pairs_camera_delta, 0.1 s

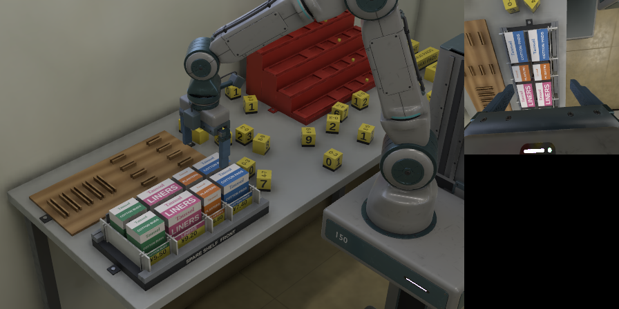R -59 -10 1562, -1 81 59, 68 43 -59, 110. Base. Camera 1115, 0 -81 -58

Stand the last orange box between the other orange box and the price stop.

done
